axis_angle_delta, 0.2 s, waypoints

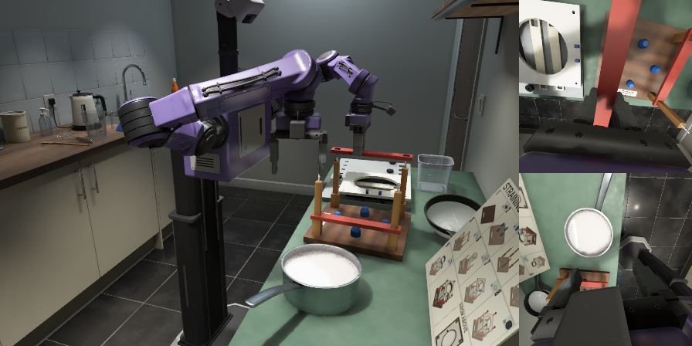R 410 -346 303, 0 0 -100, -96 -29 0, 94. L 461 99 234, 0 0 -100, 0 -100 0, 31. Base. Camera 684 -1131 578, -40 86 -32, 91 42 -2

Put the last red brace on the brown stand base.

right position: 0.0 0.1 0.0
left position: 0.2 0.1 -2.0; rotation: -0.83 -0.34 0.44 0.1; gripper: 0.0
base: 0.0 0.0 0.0
